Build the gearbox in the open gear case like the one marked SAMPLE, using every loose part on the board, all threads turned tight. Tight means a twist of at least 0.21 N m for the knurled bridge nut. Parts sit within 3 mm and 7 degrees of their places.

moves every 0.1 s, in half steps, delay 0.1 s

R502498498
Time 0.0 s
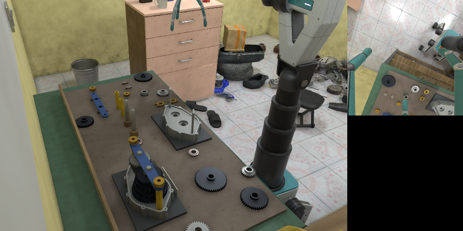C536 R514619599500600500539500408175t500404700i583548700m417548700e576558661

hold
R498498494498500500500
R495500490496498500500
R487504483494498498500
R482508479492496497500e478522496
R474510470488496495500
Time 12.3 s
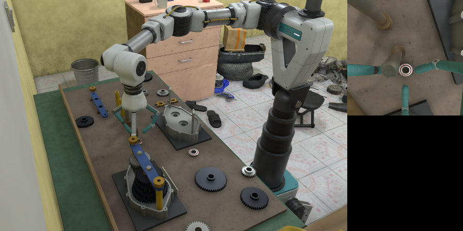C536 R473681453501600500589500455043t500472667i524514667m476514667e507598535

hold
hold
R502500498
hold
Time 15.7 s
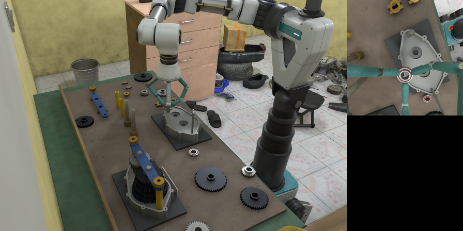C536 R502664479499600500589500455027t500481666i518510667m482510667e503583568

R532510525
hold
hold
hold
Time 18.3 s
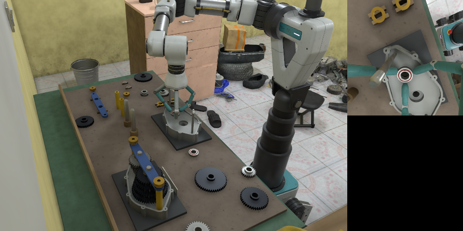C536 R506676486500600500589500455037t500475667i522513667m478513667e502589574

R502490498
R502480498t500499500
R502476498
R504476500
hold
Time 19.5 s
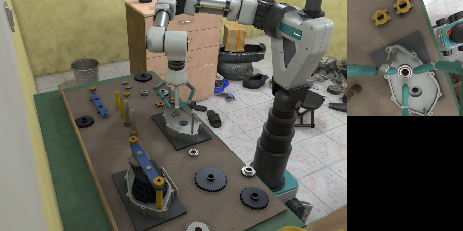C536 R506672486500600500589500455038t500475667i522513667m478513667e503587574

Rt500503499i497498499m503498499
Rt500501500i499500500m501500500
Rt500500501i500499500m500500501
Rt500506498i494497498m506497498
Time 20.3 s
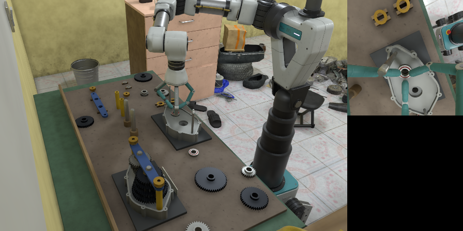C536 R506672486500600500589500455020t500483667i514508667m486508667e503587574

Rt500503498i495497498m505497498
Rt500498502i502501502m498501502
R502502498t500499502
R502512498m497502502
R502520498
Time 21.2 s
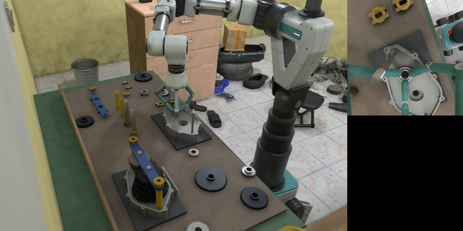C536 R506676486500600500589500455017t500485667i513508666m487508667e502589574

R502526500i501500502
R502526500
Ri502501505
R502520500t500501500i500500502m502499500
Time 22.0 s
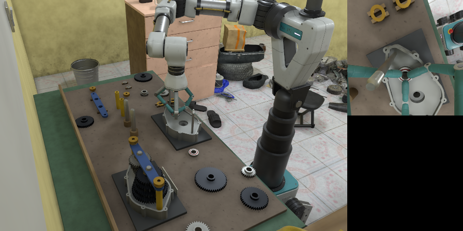C536 R505677486500600500589500455010t500487664i506504662m489508665e502590573

R506492502t500505499i501500501m506493498
Rt500503500i504502503m504494499
Rt500502500i505503504m502495499
Rt500501500i505503503m501497499
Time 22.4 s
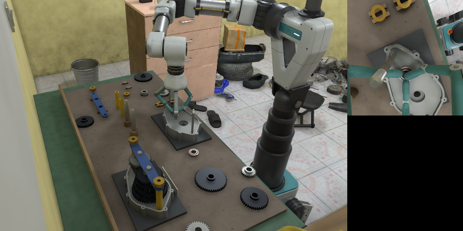C536 R506677486500600500589500455010t500487666i506504663m489507667e502590574

Rt500501500
R504494502m501499499
R504486500t500501500i499500500m501500500
R504478500t500499500i498499499m501500500
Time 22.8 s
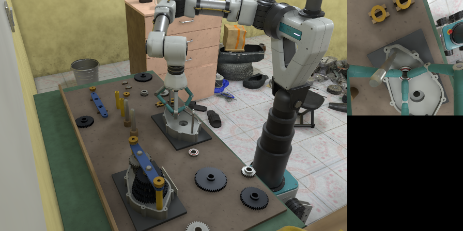C536 R506676486500600500589500455013t500487667i510506666m488507667e502589574

R502474500t500497500i501501500m498501500
R502476498t500491500i508505501m493504500
R502484498t500492501i510505502m492504501
hold
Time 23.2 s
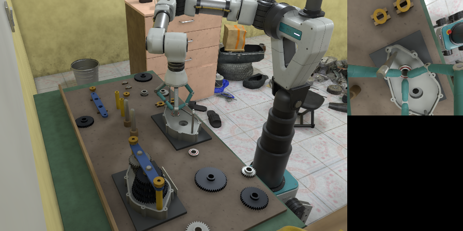C536 R506673486500600500589500455022t500481667i514508666m485509667e502588574

Ri504502501
hold
hold
R507480487500496500500t500495500i505503500m495503500
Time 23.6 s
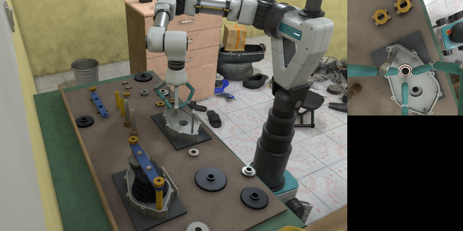C536 R506672486500600500589500455032t500478668i519511667m481511668e502588574

R512460469500492500500t500494500e502474476
R522432446500486500500m496503500e502466448
R530414426500482502500e505456432
R535404412500476502500
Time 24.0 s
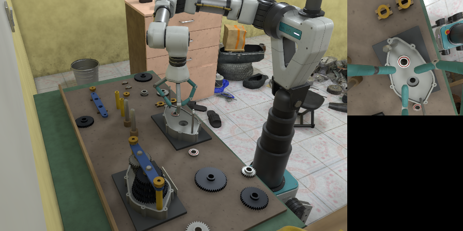C536 R509663479500600500592500461043t500472668i524514667m476514668e503583567

R535402404500472502500
R542420393500470500500
R545442383500470500500
R545474381500470500500
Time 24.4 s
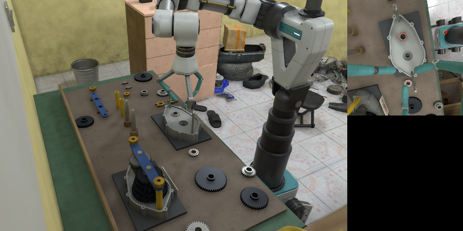C536 R515649462500600500597500477043t500472668i524514667m476514668e506576550

R543500389500472500500
R537538411500474500500
R527572432500474500500
R520606453498476500500
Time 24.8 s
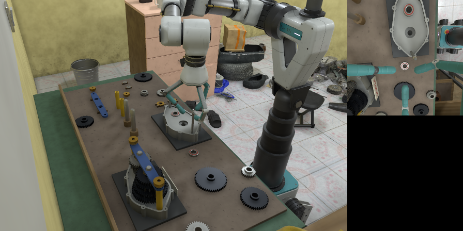C536 R521653445500600501600500493043t500472668i524514667m476514668e510579533

R512622469498476502500
R510622481498482502500
R507608488498488502500
R504582494
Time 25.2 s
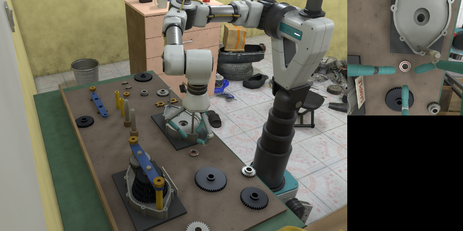C536 R522674441500600500600500505043t500472668i524514667m476514668e510590528

R504556496
R502530498
hold
hold
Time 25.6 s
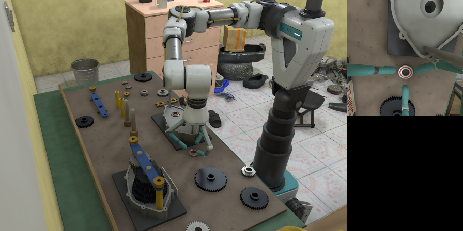C536 R522681440500600500600500506043t500472668i524514667m476514668e510594528

hold
hold
R504510500
R506520500
R506524500
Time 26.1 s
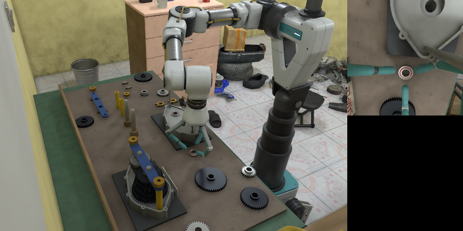C536 R523683441500600500600500506043t500472668i524514667m476514668e510595528

R504520500
hold
hold
hold
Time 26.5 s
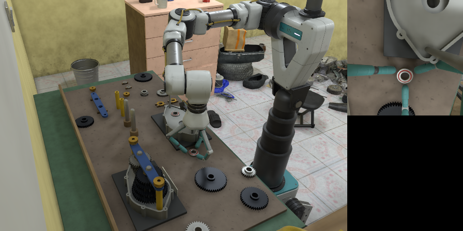C536 R523686441500600500600500506043t500472668i524514667m476514668e510596528

hold
Rt500506500i495497500m505497500
Rt500510500i491495500
Rt500505500i496498500
Rt500505500i496498500m505497500
Rt500502499i498499499m503498499
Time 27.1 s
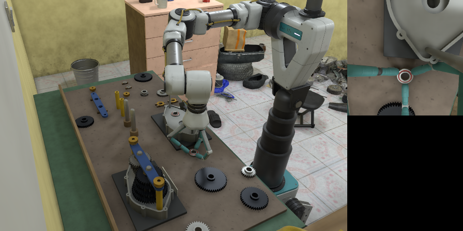C536 R523685441500600500600500506029t500480668i518510667m481511668e510596528

Rt500505497i495497497m505497497
R502494498
R502480498t500504498i494497497m505497497
R502454498i493496497m506497497
R502422500t500505498i492496497m507496497
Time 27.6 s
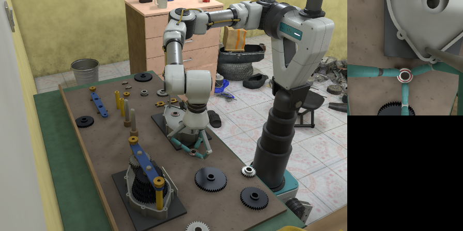C536 R523684441500600500600500506027t500482666i518510667m481510667e510595528

R502396504500506500500
R499376512502516500500t500506497i491495496m509496496
R496370522502528500500t500507497i490494495m510495495
R494368532500538500500i489494495e498426532
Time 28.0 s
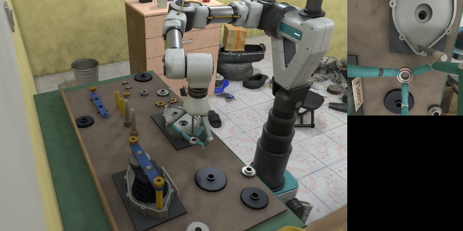C536 R522667442500600500600500501027t500482666i518510667m481510667e510585530

R488382545500542500500t500508496i488494494m511494494e494432550
R481402565500542500500t500509495m512494494
R476436582502542498500i487493493
R471474596502540498500
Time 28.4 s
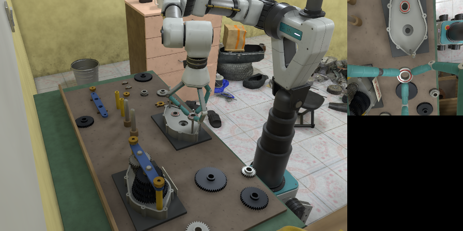C536 R520648450499600500597501477027t500482666i518510667m481511667e508575541

R471514592502536500500
R478550579500528500500
R486576553500520500500
R494588528
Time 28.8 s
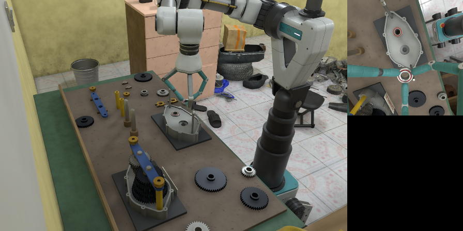C536 R515651465500600500591500458027t500482666i518510667m481511667e505577555

R499582510502504500500
R504564500
R504540498
hold
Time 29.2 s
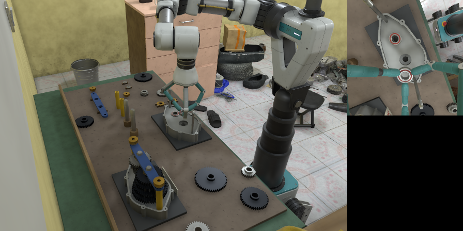C536 R514664468500600500589500455027t500482666i518510667m481511667e504583555

hold
hold
hold
R502512506
R501526512
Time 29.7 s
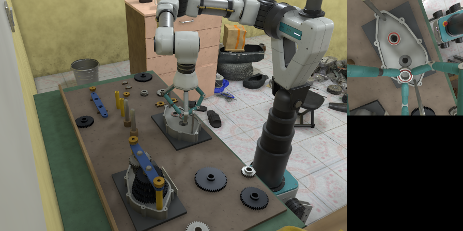C536 R514666468500600500589500455027t500482666i518510667m481511667e503584555

R502540520
R502542522
R503536518
R501528510
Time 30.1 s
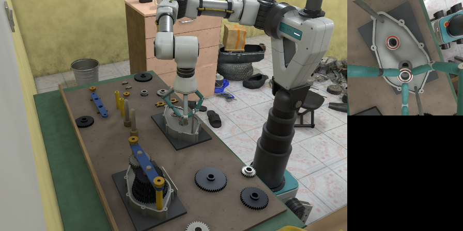C536 R514671470500600500589500455027t500482666i518510667m481511667e503586558

R502518504
R502512500
R502506500
hold
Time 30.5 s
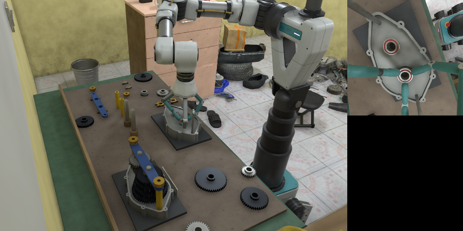C536 R514676472500600500589500455027t500482666i518510667m481511667e503589559

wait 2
Rt500504498i493496496m506497497
Rt500499500i499500500m501500500
Ri501500500m499500500
Rt500498500i502501500m498501500
Rt500497500i503501500
Rt500495500i503502500m497502500
Rt500496501m498501500
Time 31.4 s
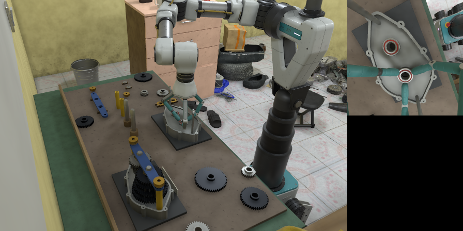C536 R514676472500600500589500455032t500479666i520511668m479511667e503589559

Rt500497501m499501500
R504494498
R504484498
R504478498
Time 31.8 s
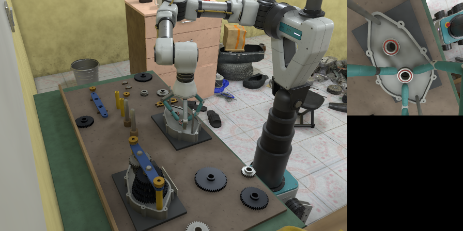C536 R514675472500600500589500455037t500475667i522512668m478513667e503589559

R502474498
R502480500
hold
hold
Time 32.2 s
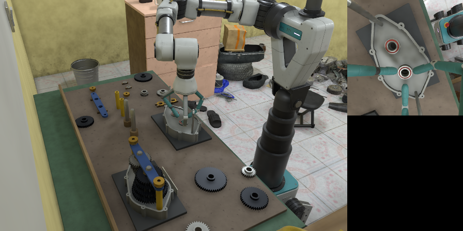C536 R514672472500600500589500455037t500475667i522512668m478513667e503587559

hold
Rt500502500i498499500m502499500
R502498498t500504500i496498500m504498500
Rt500504500i496498500
Rt500504500i496498500m504498500
Rt500504500i496497500m504497500
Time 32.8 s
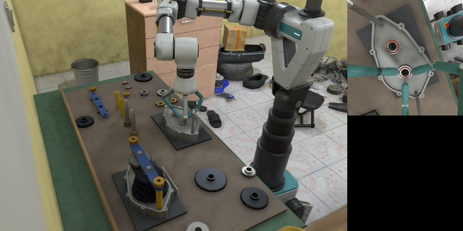C536 R514672472500600500589500455030t500479667i518511667m481511667e503587559

Rt500504500i496498500m504497500
Rt500501500i498499499m502499499
Rt500504498i495497497m505497497
Rt500501500i499499500m502499500
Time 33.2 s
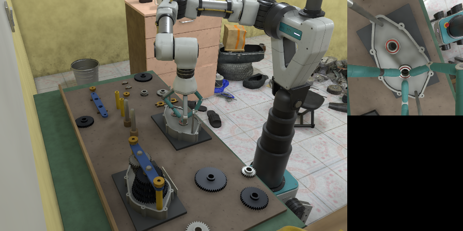C536 R514672472500600500589500455020t500483667i514508667m486508667e503587559

R502508498t500504498i495497498m505497498
R502516496t500499502i502501502m498501502
R502522496e500506496
R502522496m497502502
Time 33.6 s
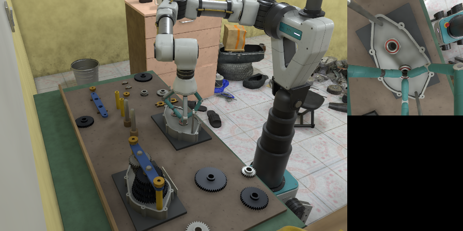C536 R514674472500600500589500455014t500485667i511506666m488506666e503588558

R502522498
R504522498
R502528498
R502528500
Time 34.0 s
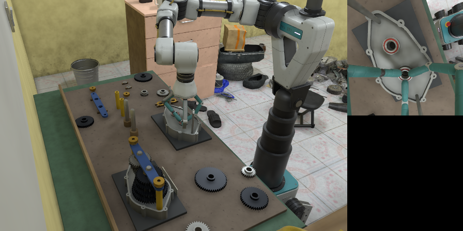C536 R514677471500600500589500455016t500485666i513507665m487507666e503588558

R502526500i501502504
Ri501502503m500500501
R502514500t500503500i497499501m504498499
R502506500t500506498i493496499m508495497
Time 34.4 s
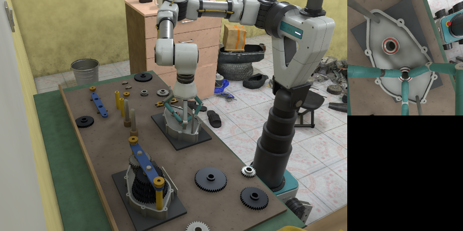C536 R514677471500600500589500455016t500486665i512507664m487508665e503589558

R502498500t500508496i491495497m510494495
R504494500i494496498
R506492500t500505499i499499500m507494497
Rt500503500i503502503m504495499
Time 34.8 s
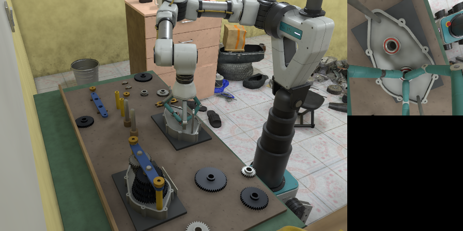C536 R513677471500600500589500455008t500488665i504502662m489508665e503588558

Rt500502500i504503503m503496499
Rt500501500i505503503m502497499
Rm501498499
Rt500501500i503501501
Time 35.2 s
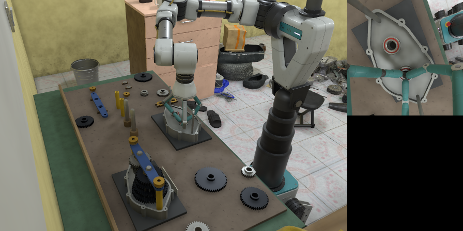C536 R513676471500600500589500455012t500487666i509505665m489507667e503588558

R504492500t500500499i501500500m501499500
R504482500t500500499i498499499m501500500
R504474500t500499500i499500499m500501500
R502474498t500494501i505504500m494504500
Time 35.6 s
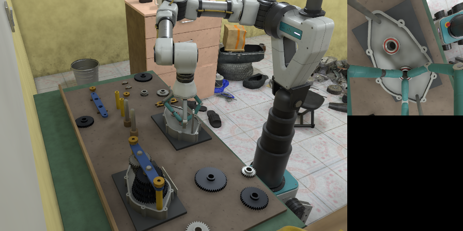C536 R514676472500600500589500455012t500487666i510506666m489506667e503588558

R502480498t500491501i509506501m492504500
Rt500493501i509505502
Rt500496501
hold
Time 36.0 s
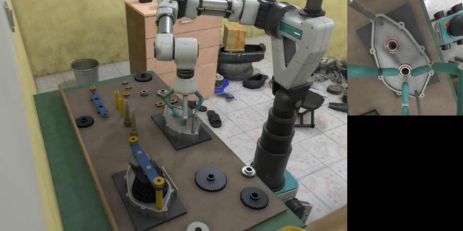C536 R514672472500600500589500455030t500478667i518511667m481511667e503586558

hold
R502478500t500501499i499499500m501499500
R502454500t500505498i495497498m505497498
R502422498t500502500i499499500m501499500
